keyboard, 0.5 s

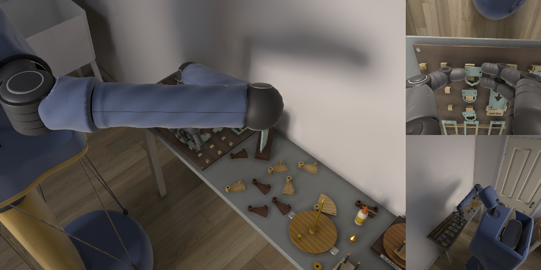R -112 1208 1015, 1 100 0, -63 1 78, 27, tips 0 -25 158, 15 24 160, -15 24 159. Base. Camera 2033, -4 75 66, 100 5 0

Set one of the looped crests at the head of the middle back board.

> a4 r19 w78 x4 middle 0 -1 1
